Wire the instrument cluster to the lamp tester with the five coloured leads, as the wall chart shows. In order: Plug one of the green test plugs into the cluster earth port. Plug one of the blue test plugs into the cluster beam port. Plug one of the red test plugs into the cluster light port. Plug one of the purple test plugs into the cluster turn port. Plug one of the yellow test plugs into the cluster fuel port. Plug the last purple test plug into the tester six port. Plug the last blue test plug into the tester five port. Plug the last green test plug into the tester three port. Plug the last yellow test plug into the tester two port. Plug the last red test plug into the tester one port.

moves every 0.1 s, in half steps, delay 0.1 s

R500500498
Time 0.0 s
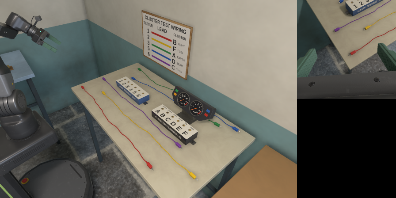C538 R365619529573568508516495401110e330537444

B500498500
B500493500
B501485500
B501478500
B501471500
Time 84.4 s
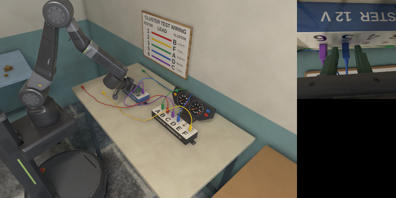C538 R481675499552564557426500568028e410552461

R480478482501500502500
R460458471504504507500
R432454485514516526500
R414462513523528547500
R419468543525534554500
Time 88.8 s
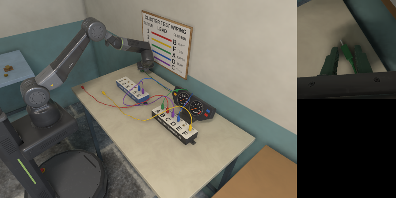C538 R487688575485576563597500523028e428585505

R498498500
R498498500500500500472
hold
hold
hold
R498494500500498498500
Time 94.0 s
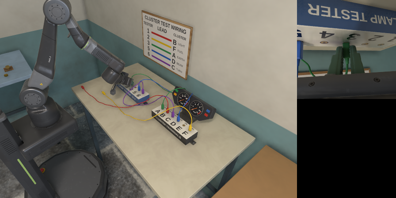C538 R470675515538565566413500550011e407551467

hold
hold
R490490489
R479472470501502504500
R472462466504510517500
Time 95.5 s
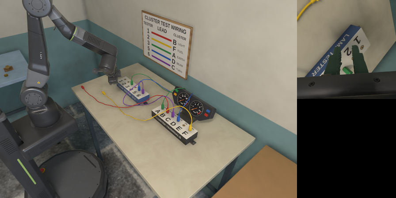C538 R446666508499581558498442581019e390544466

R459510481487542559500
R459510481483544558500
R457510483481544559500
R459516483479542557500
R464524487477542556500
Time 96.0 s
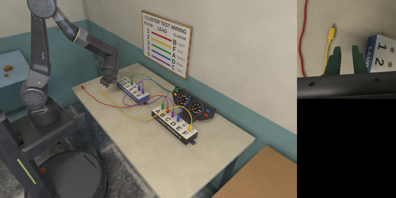C538 R435669503475582551558470576019e394545467

R468532494480534546500
R475542500487520528500
R483536502493508511500
R493516502
R498502500500500500500
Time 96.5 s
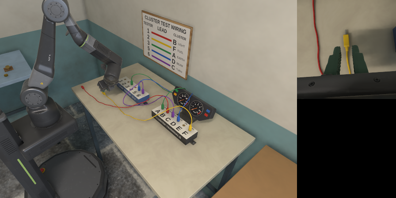C538 R429678502462579548578500563019e404550470

hold
R498498500
R494506507
R486522515
R482530520
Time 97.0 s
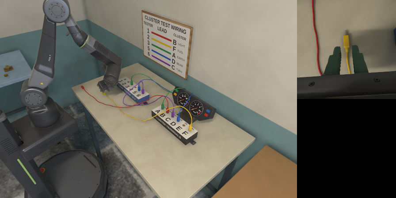C538 R428680503462579548578499563019e405551471

R482528520
R485524517498502500500
R486522513
R489516510500500500500
hold
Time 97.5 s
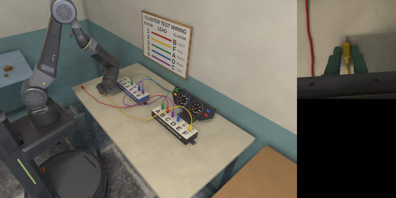C538 R424687507462580547578500563019e408554476

hold
hold
R498500500500500500481
hold
hold
hold
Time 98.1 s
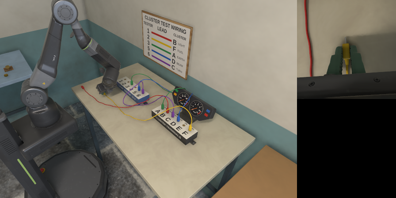C538 R424688508462580547578500563012e409555477

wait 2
R498486500504496493500
R498462500511486480500
R502444500517476467500
R507440504522466454500
R518442511523460444500
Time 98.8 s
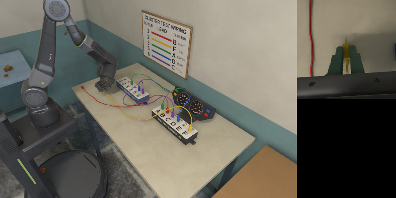C538 R425681508469581550570485570011e401549473

R529448518521458441500
R538458522519458441500
R547468526517458440500
R551472527513460439500
R551474527510460437500
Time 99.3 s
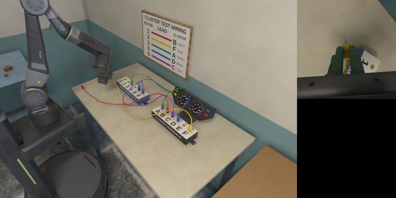C538 R434668513493581558518444581011e386543467

R551476527508460436500
R551476527504460435500
R551476527502462435500
R551476527498464434500
R552486522496464435500
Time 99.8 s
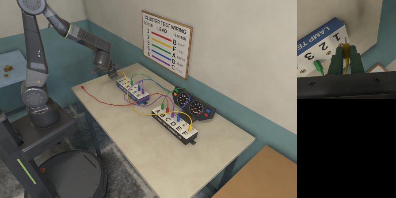C538 R448661520518574564453449572011e384542467

R552500513493466438500
R548512504492472442500
R536522497492476450500
R522528493495482464500
R511532497497490479500
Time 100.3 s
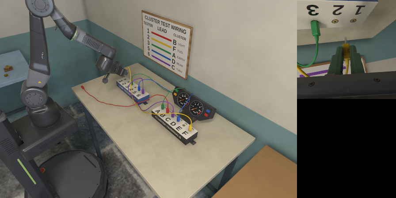C538 R461663523537564568417490555011e392545468

R504526499499496489500
hold
hold
hold
hold
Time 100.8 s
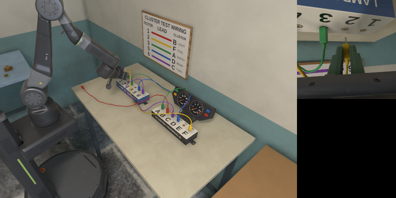C538 R463668523540560569414500551011e399548468

R498510500
R498520500498500500500
R498522500
R498518500
R498518500
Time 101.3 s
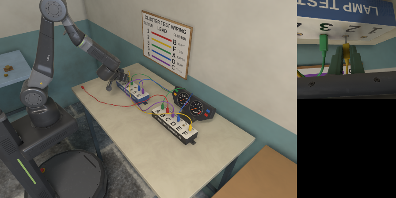C538 R463672523540561568414500551011e403549469

R496520499
R496526499
R496528499
R498528500
R498518500
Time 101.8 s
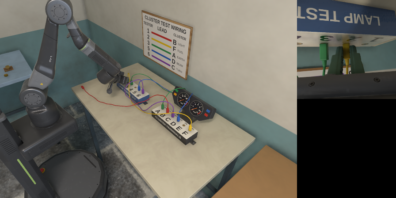C538 R463675523541559570414500551011e408552470

R496510499
R496500499
R496498499
hold
hold
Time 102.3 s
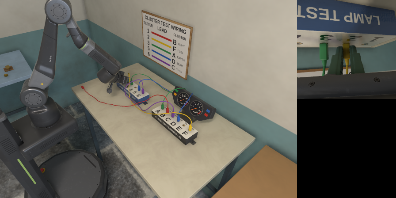C538 R464675523541561568414500551011e407552470

R496498499500498500510
R496498499500498500508
hold
hold
hold
